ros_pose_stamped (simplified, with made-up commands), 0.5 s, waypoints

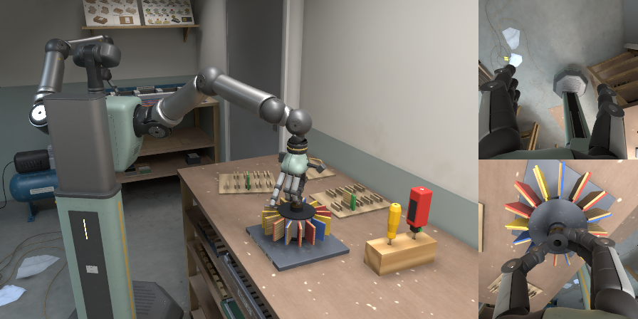R -286 -765 158, 1 1 -100, -86 51 0, 23, tips 0 -22 144, 23 15 144, 0 19 145, -23 90 139. L 606 235 277, 1 0 -100, 0 -100 0, 126, tips 0 76 145, 23 -74 147, 0 -74 147, -23 -74 147. Base. Camera -1366 -728 678, 93 11 -35, 12 -99 -1
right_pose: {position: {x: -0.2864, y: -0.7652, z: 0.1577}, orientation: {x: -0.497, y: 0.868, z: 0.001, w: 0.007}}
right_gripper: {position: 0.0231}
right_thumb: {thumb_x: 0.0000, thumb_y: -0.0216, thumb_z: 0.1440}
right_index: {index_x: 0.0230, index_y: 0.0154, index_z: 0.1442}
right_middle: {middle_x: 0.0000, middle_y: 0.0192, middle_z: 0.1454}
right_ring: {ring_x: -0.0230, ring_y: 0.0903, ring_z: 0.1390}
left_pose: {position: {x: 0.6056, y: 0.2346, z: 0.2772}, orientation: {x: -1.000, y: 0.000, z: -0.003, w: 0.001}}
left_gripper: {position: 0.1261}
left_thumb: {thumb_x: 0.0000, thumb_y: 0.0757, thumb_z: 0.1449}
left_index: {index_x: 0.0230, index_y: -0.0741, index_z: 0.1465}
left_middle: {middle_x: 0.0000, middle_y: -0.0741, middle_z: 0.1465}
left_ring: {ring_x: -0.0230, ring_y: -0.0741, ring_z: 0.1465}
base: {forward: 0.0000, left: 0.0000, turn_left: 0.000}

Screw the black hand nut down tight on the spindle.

right_pose: {position: {x: -0.2842, y: -0.7688, z: 0.1579}, orientation: {x: -0.006, y: 1.000, z: 0.004, w: 0.005}}
right_gripper: {position: 0.0081}
right_thumb: {thumb_x: 0.0000, thumb_y: -0.0038, thumb_z: 0.1371}
right_index: {index_x: 0.0230, index_y: 0.0073, index_z: 0.1423}
right_middle: {middle_x: 0.0000, middle_y: 0.0061, middle_z: 0.1416}
right_ring: {ring_x: -0.0230, ring_y: 0.0820, ring_z: 0.1438}
left_pose: {position: {x: 0.6054, y: 0.2349, z: 0.2770}, orientation: {x: -1.000, y: 0.000, z: -0.003, w: 0.001}}
base: {forward: 0.0000, left: 0.0000, turn_left: -0.001}
